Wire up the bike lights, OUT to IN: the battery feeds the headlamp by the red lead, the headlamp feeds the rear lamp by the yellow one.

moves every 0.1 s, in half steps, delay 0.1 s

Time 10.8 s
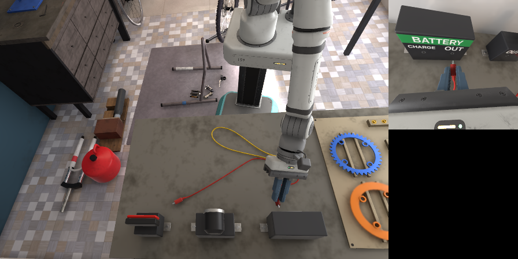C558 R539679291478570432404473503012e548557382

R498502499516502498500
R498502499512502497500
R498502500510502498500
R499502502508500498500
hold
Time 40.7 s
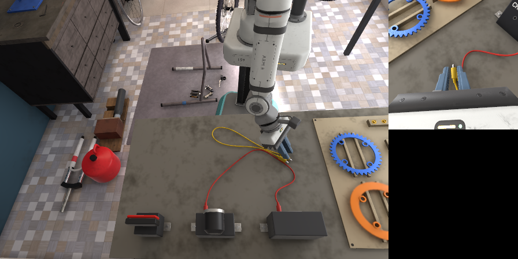C558 R557682328546579459441493420017e533549390

R511508493
R504504499
hold
hold
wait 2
R497500503498500500500
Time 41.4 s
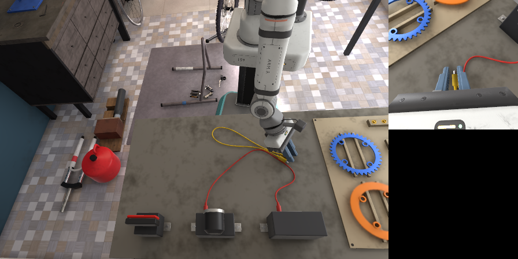C558 R559683327546579459441493419017e535550388

R495502503498502500500
R494504501498502500500
R496506501
R499506502
R499506504
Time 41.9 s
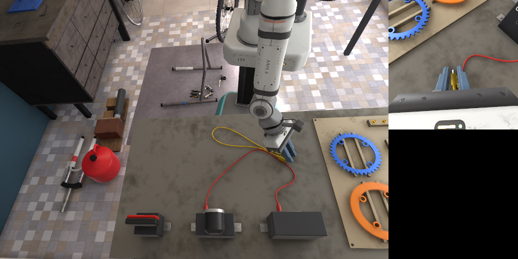C558 R558684327545579458440492420017e535551388

R499508504
R499508502
R498508500
R499508502
R499500504
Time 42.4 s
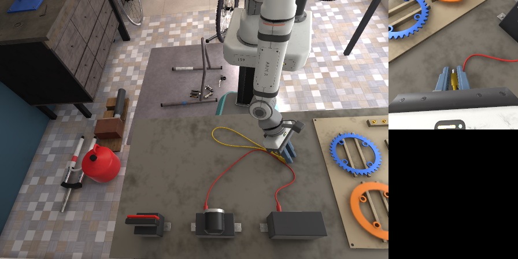C558 R558685326546578458441491420017e534552387

hold
hold
hold
hold
hold
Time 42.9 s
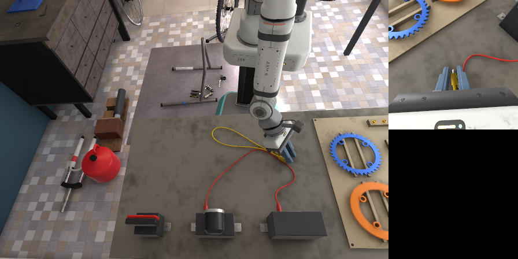C558 R558685327545579458440492420017e534552387

R499502502500500500493
hold
hold
hold
R499500504
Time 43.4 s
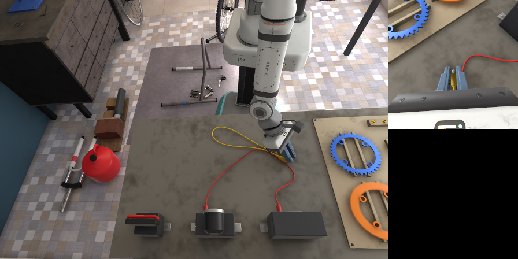C558 R558685327545579458440492420012e535552387

R501496506501500498500
R505494511505500495500
R508496516507500494500
R509500520507500496500
R511504518505500497500
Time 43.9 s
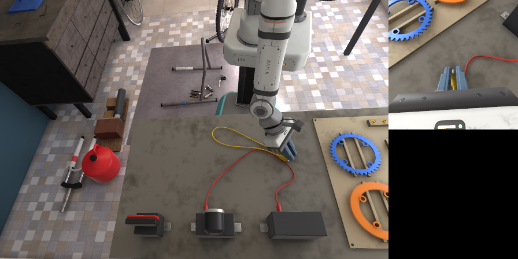C558 R560684329548579461440497420012e535551387

R508504515503500497500
R502504510
R500502506500500498512
hold
R499502502500500500500
